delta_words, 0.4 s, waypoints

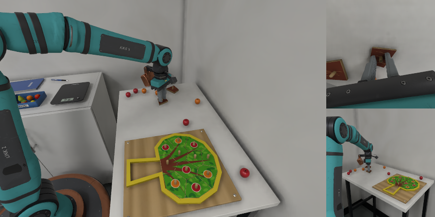R -22 462 700, 0 100 0, -58 0 -82, 22. Base. Camera 483, -2 60 80, 100 4 0

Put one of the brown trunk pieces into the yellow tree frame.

R right 0 close 22 B500500500
